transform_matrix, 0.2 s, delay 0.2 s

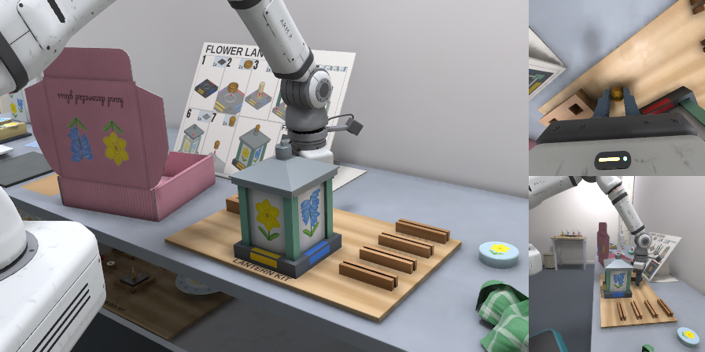R 566 -329 31, 0 0 -100, -88 -48 0, 23. Base. Camera -460 -426 488, 92 16 -35, 15 -99 -6
matrix: 0.478 -0.878 0.002 0.566 -0.878 -0.478 0.003 -0.329 -0.002 -0.003 -1.000 0.031; gripper: 0.023
base: 0.000 0.000 0.000

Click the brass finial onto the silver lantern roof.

matrix: 0.479 -0.878 0.001 0.566 -0.878 -0.479 0.003 -0.328 -0.002 -0.002 -1.000 0.039; gripper: 0.000
